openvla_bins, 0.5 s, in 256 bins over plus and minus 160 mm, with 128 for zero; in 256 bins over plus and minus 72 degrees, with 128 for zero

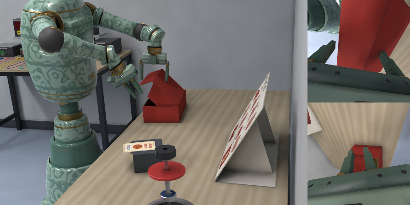R -69 -39 1766, 58 75 32, -80 47 37, 24. L 2 -119 1988, -2 94 34, 98 8 -18, 110. Base. Camera 686, -7 -95 -31

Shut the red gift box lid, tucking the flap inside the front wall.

128 128 128 128 128 128 55 133 144 133 123 136 105 168 128 128 128
